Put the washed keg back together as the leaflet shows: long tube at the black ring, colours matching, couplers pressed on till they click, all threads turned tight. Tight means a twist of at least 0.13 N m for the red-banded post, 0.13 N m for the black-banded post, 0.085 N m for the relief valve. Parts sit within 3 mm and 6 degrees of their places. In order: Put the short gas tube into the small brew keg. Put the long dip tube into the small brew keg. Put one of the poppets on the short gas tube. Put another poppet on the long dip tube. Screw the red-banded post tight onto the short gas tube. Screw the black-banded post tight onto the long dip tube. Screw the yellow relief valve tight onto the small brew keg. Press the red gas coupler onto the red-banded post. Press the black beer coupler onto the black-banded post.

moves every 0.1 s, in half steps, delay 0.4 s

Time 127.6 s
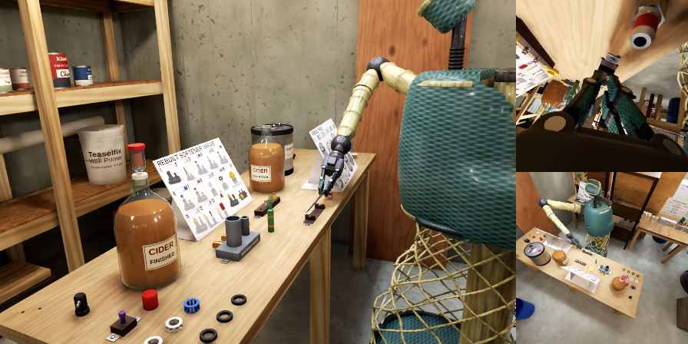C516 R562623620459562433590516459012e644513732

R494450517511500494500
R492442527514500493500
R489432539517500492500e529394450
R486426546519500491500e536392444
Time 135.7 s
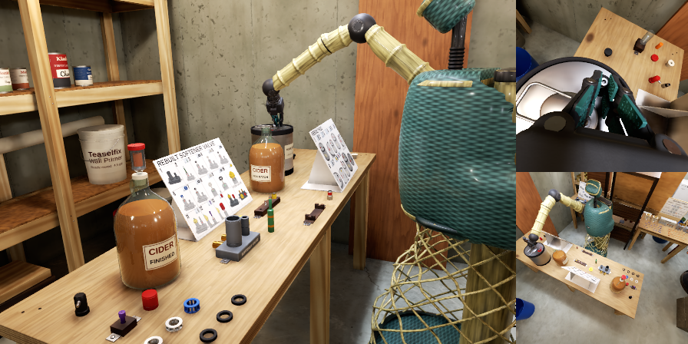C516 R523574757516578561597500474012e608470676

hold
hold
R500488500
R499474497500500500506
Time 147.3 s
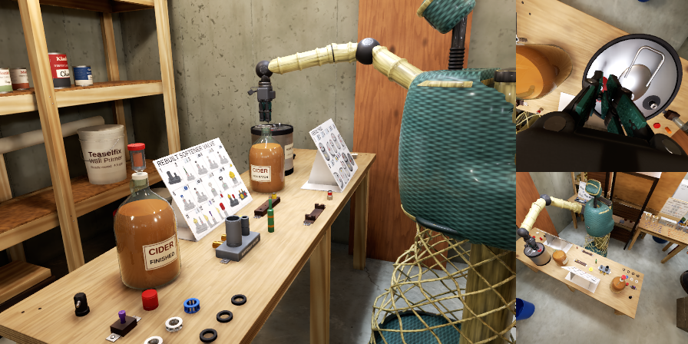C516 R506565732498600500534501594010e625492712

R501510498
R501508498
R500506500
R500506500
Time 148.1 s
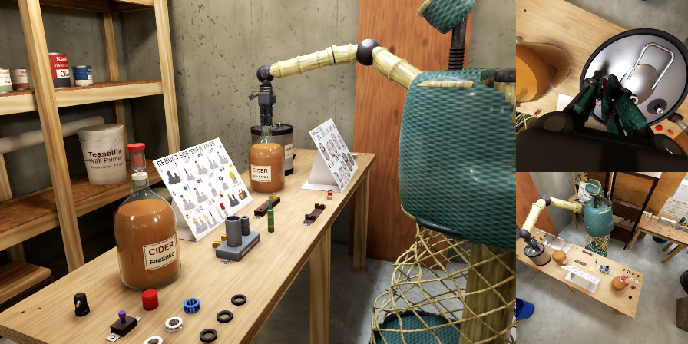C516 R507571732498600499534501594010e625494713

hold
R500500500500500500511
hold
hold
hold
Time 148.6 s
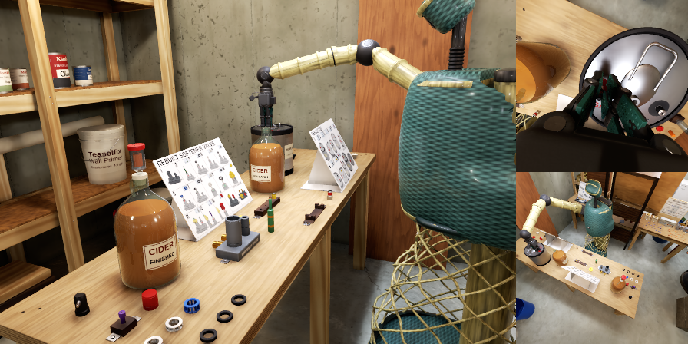C516 R507572732498600499534501594010e625494713

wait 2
R498486499
R499472497500500500509
R500456489502496501500e504486495
R500446476502494501500e506480492
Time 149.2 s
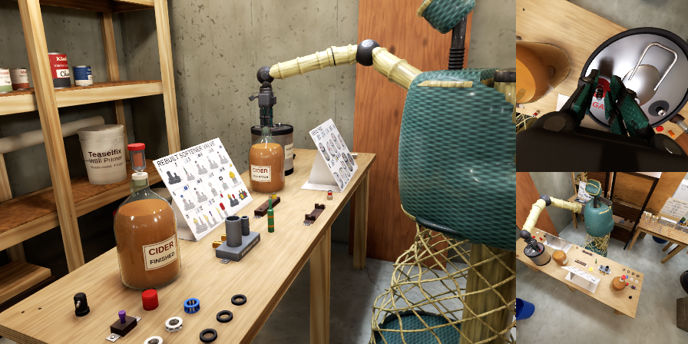C516 R507572732498600499534501594021e625494713

R499446449500490500500e505470485
R498452420501486498500e504464477
R496458406501484498500e503464475
R496464402500484500500e500466476
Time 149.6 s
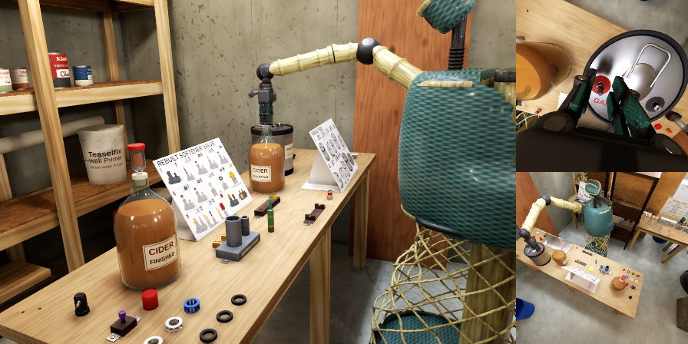C516 R507568732498600500534501594030e626492713

R497472400498484499500e498470475
R497476400498484499500e494474473
R497480400500484500500e493476473
R498486398500484500500e490478474
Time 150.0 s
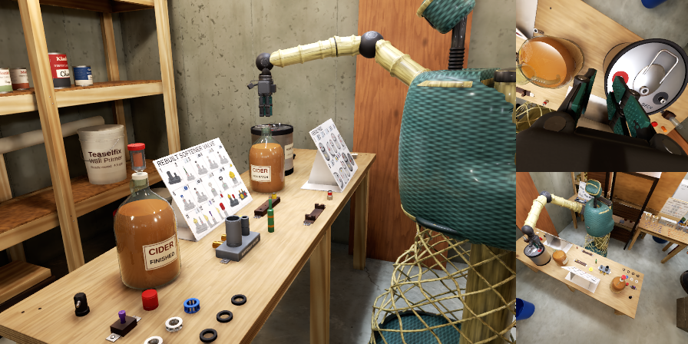C516 R507556716498600500524500597030e627485708

R498496396498484499500e485482474
R498502398498484499500e484486473
R498510398500484500500e479490473
R497518400500484500500
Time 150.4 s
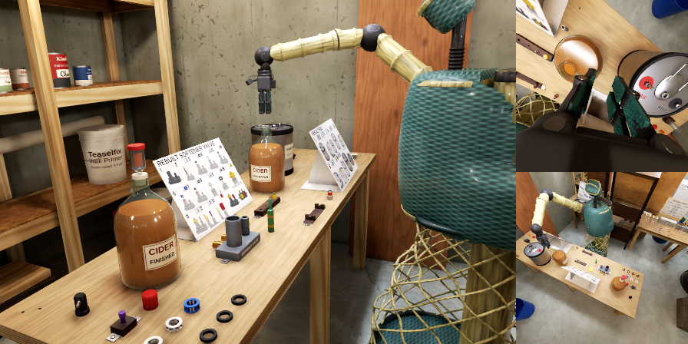C516 R506551696498600500513500599030e626478702

R497526400498484499500
R498534403498484499500
R498540407500484500500e467508476
R499544410500484500500
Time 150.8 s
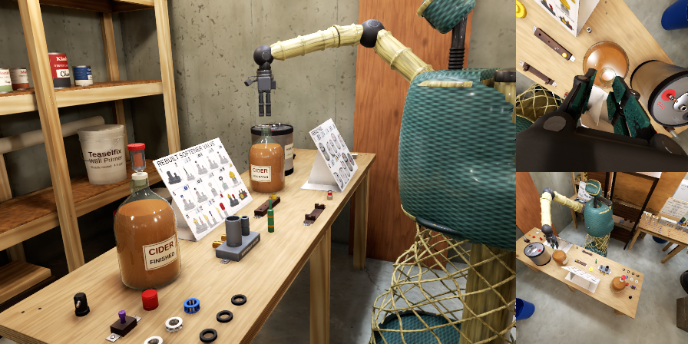C516 R506551671499600501499499600030e623474696

R498552411498484499500
R498558416498484499500
R499568425500484500500e459524479
R499576434500484500500e458530481
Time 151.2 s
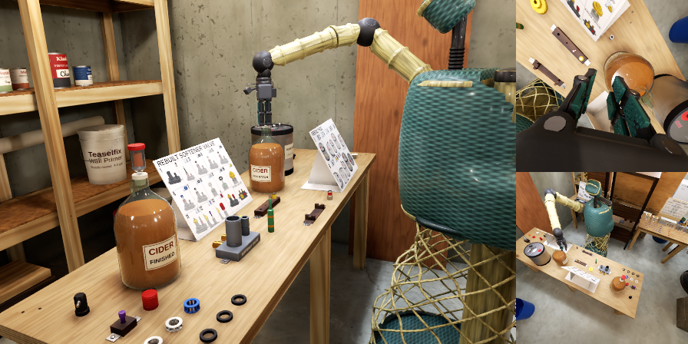C516 R505558649499600501487499599030e616474689

R499584443498484499500e459534484
R500588452499484502500e460538486
R499594464499484502500e462542492
R501598474500484500500e461546494
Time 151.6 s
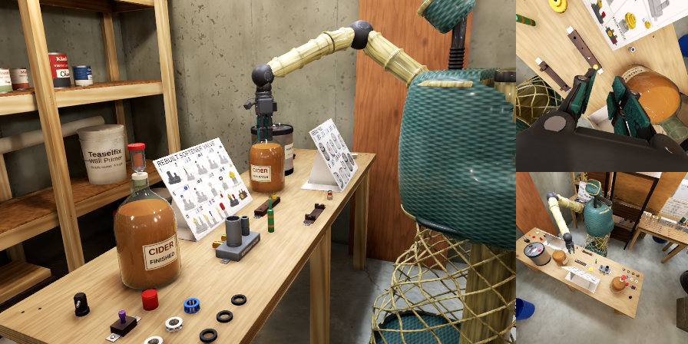C516 R505571630500600501475499597030e607477683

R500600485500484500500e464550497
R501596494500484500500e469550501
R501584498499486502500e474546504
R501570498499490502500
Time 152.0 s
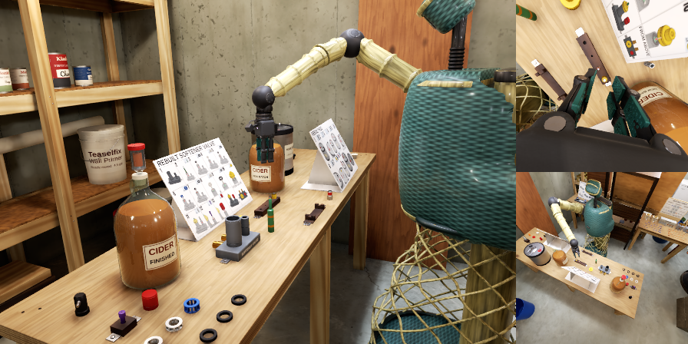C516 R505591620500600501463499593030e597486679

R501550498
R500530500500498500500
R502514501
hold
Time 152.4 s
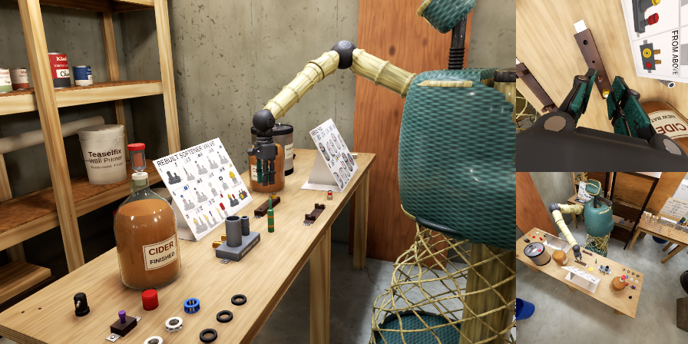C516 R504612618500600501452499588030e590497679

hold
hold
R500514500
R499530502
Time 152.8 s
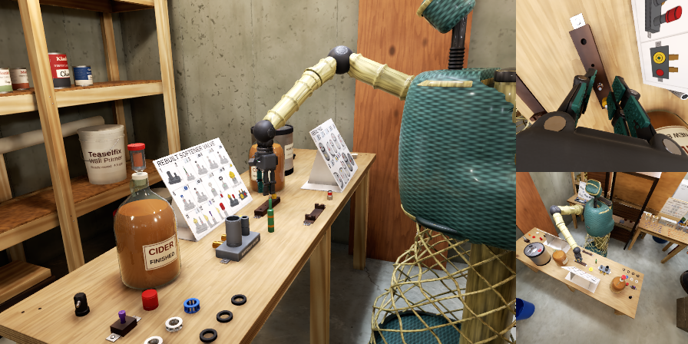C516 R505620617500600500450500586030e588501678

R499534502e490524502
R500528500
R500520500
R500512500500502500500
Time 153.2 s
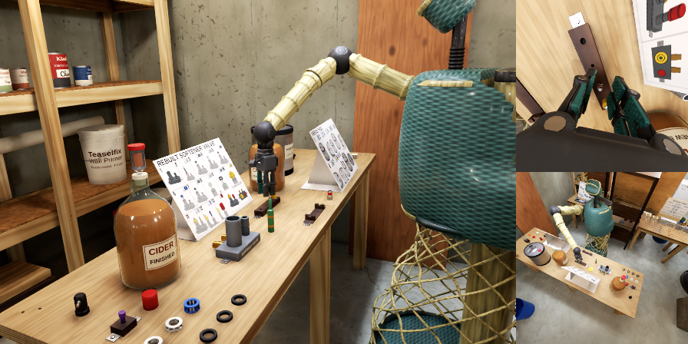C516 R505622618500600500450499586030e587501678

R501508498
R500506500
hold
hold
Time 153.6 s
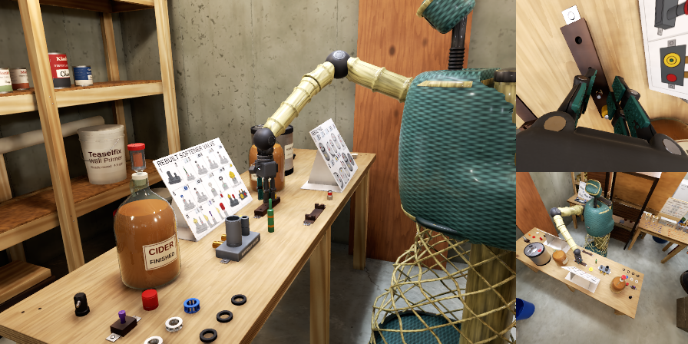C516 R504628618500600500450500586030e585505678

R501500498500500500478
hold
hold
hold
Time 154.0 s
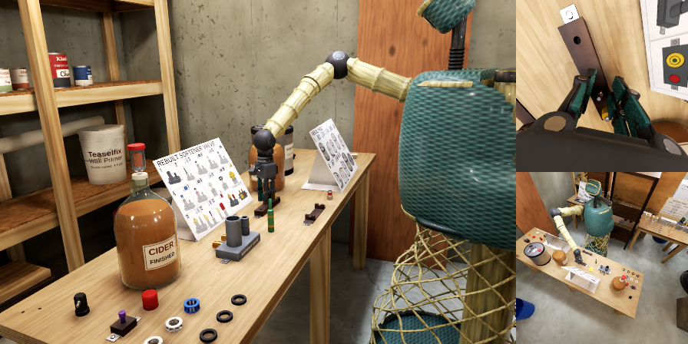C516 R504629618500600500451500587030e585506678

R500498500
R500490500500500500497
R500482500
R500474500
R500470500
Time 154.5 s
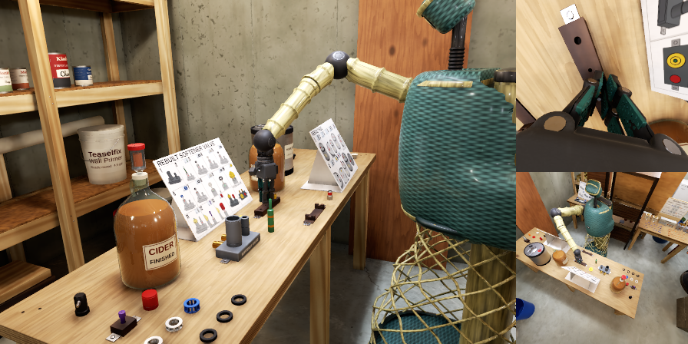C516 R505630618500600500451500587010e585506678

R500480500
hold
hold
R500488500e505500509
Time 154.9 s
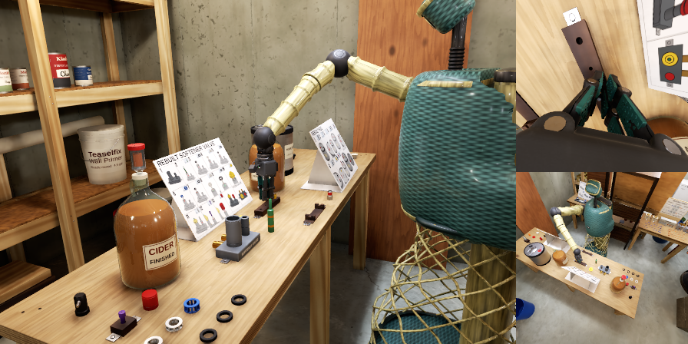C516 R504626618500600500451500587010e586504678

R500472500e509492509
R500454500
R500436500
R501418503e527460508
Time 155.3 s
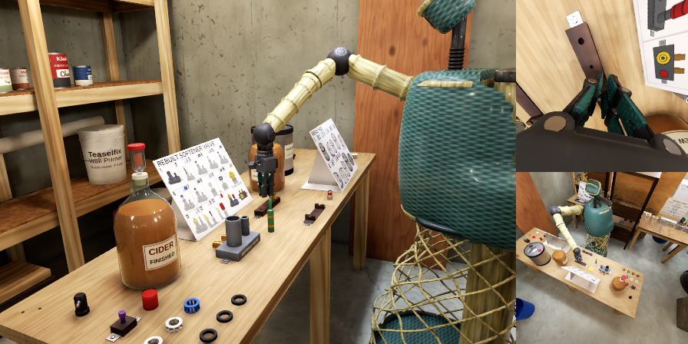C516 R504623618500600500451500587010e587502678

R502406510e534458513
R501400518e537456515
R502402525e540458518
R504406535500500500500e543462521
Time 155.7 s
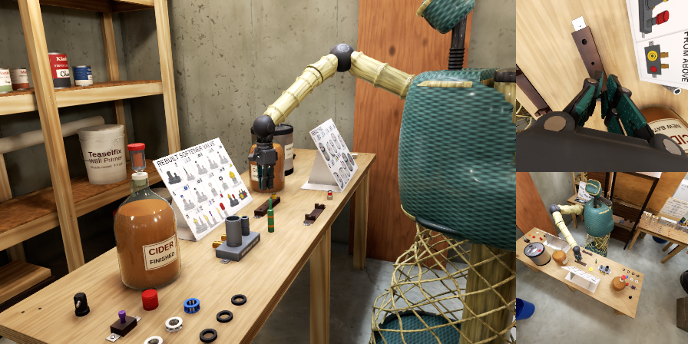C516 R504616618500600500450500587010e590497679

R506410546e546466525
R505416557e546472529
R506422564e545476531
R507430571e546482534
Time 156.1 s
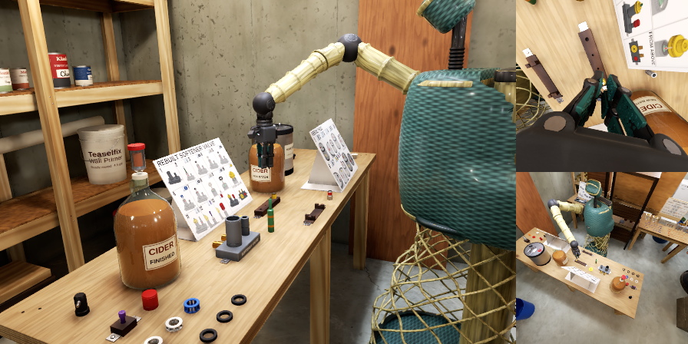C516 R505592621499600500450500587010e598488682

R509436578500500500500
R510442586
R509446587
R510448586e540498533
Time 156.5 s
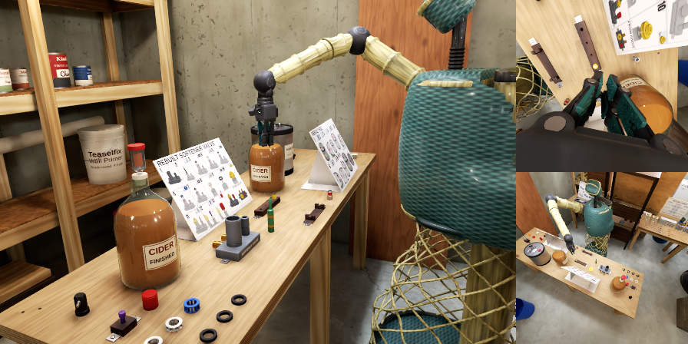C516 R506573634499600500450500587010e608481689

R509448587e540500533
R510452590e537500530
R510454590e536500527
R509460592e532502526
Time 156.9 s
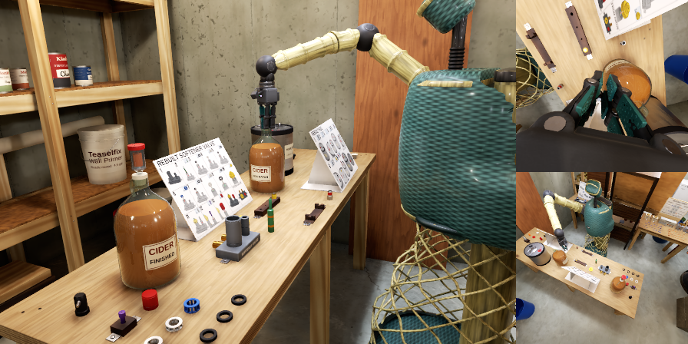C516 R508560652499600499450500587010e619478696

R510464594e531504525
R511470597e528510526
R511474597
R510480599502500501500
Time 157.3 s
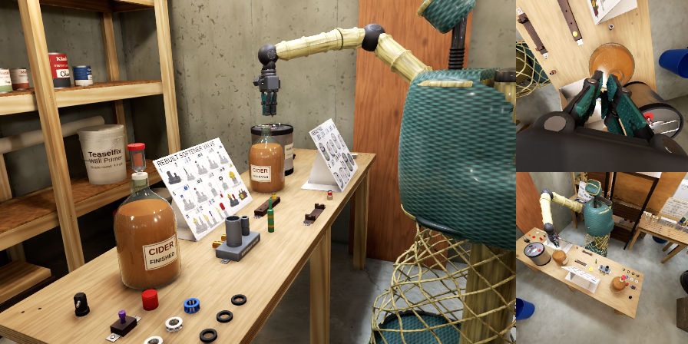C516 R511548672499600499450500587010e627478703

R510484599
R512490600e517520525
R511496602e515526526
R511502603e512524523
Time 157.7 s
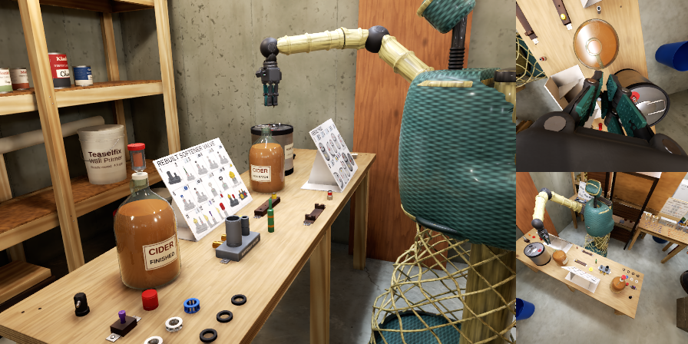C516 R513541694499600499450500587010e633480709

R512504600500500500500e507524519
R510508599e505526518
R512514600502500501500e501528518
R511528597e500530520
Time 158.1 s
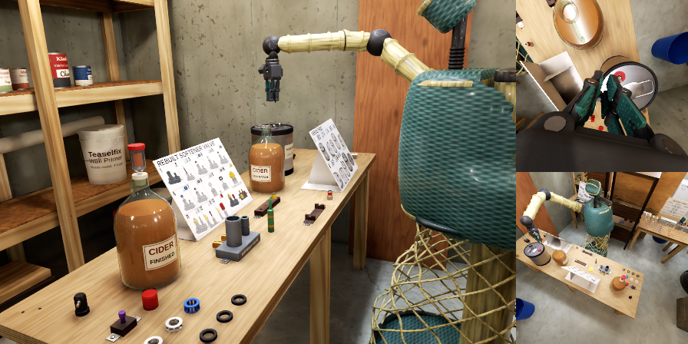C516 R516539717498600500450499587010e637484714

R510540590e495536520
R508560576
R507574558
R504574535
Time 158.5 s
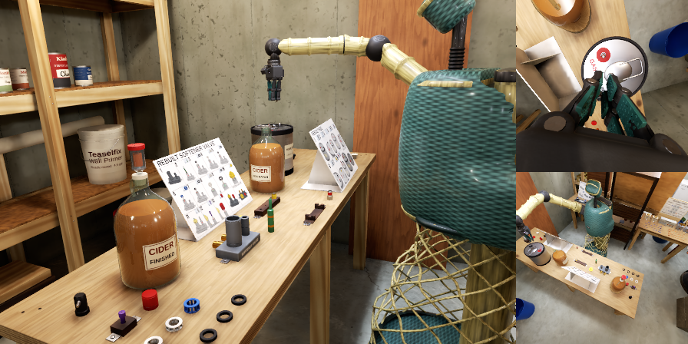C516 R518540737498600499450500587010e638490719

R502566516
R500548504
R500530500e504518511
R499514497e506512507
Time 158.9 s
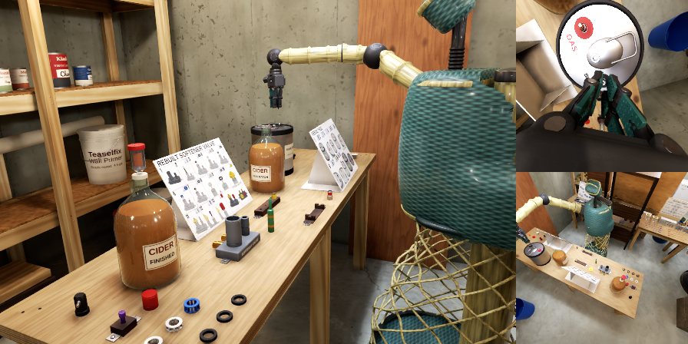C516 R520553757498600499450500587010e637499723

hold
hold
hold
hold
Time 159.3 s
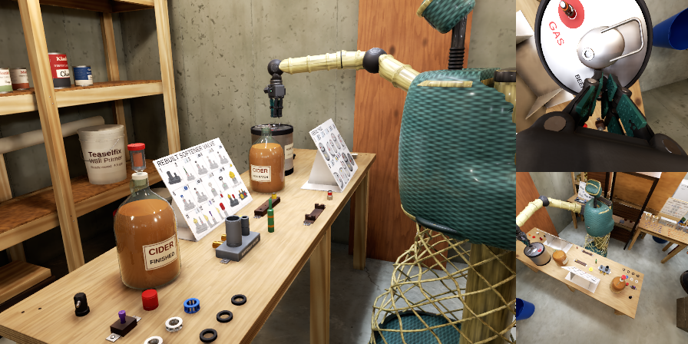C516 R521565759498600500450499587010e637504726

R500500500
R502506501
R504516502
R504518502
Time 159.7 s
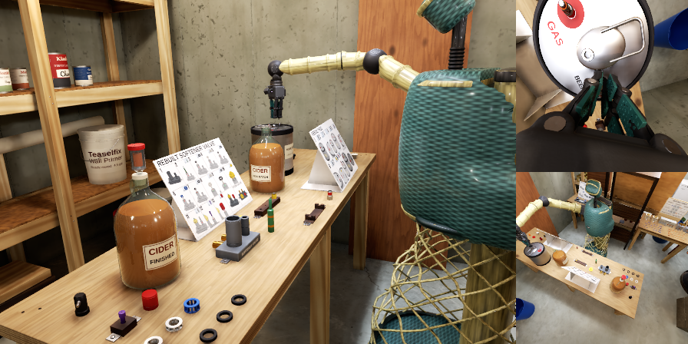C516 R521565759498600500450499587010e637504726

R502516501
R501510498
R501508498
R500506500
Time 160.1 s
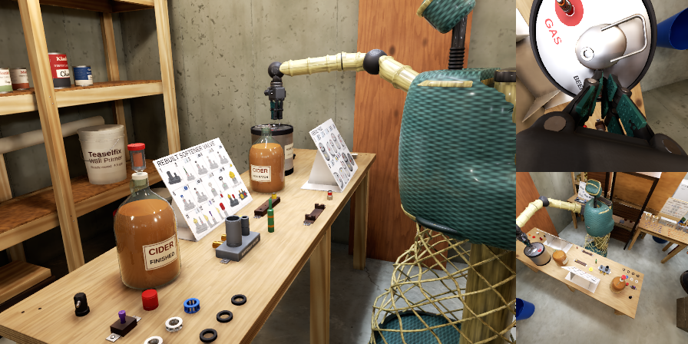C516 R521568760498600500450499587010e638504726

R500506500
R500506500
R501508498
hold
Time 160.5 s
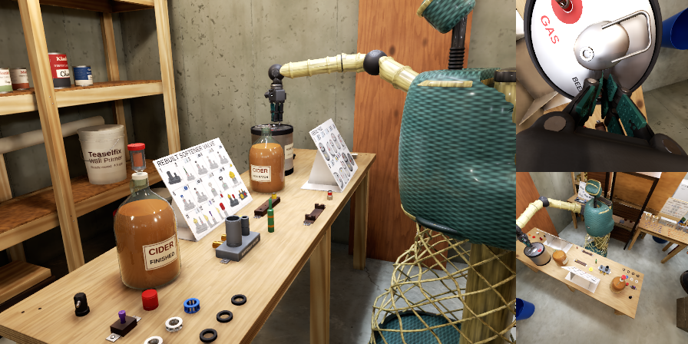C516 R521570760498600500450499587010e638505727

hold
hold
hold
hold
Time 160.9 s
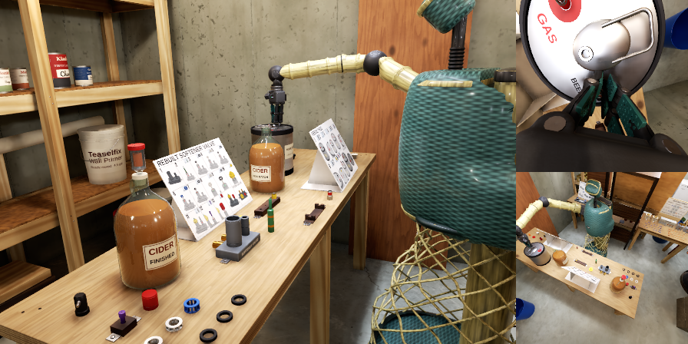C516 R521572760498600500450499587010e638506727

hold
hold
R499498497500500500511
hold
hold
R500500500
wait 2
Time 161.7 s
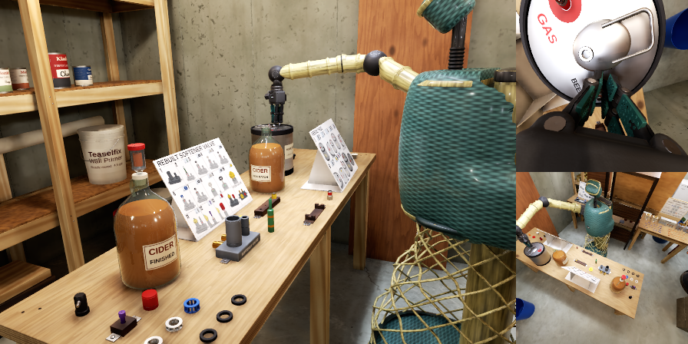C516 R521572760498600500450499587016e638506727

hold
R501488498
R501474498500500500517
R503458488500496500500
R510450474500492500500e517478497
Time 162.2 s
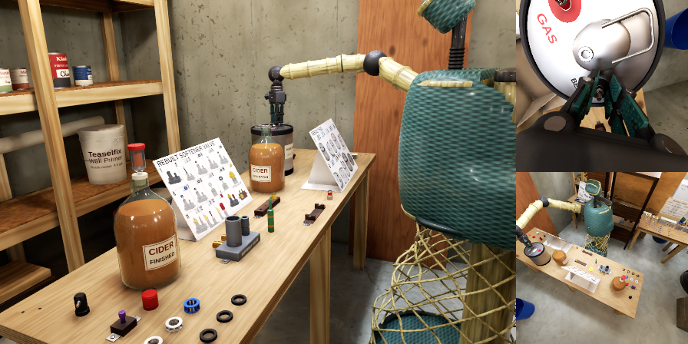C516 R521572760498600500450499587021e638506727

R521458448500488500500e536472503
R531474422500484500500e549468504
R535482408500480500500e550468505
R537490403501480498500e549474504
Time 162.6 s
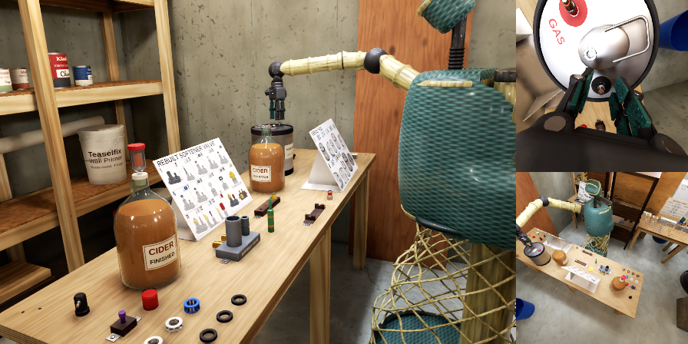C516 R522565758498600500448499586038e639503726

R537494403498480499500e543476502
R538498405498480499500e539480502
R538498405499480497500e532482501
R537500403499480497500e529484500
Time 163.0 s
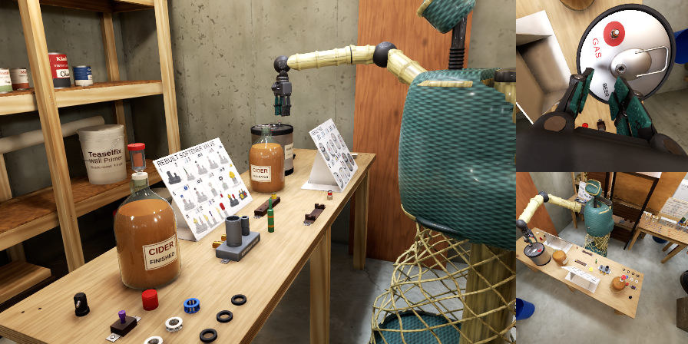C516 R528560744497600500439498580038e648497727

R535500402498480499500e525486498
R537498403498480499500e523486497
R539500403498480499500e519486497
R538500405498480499500e515486496
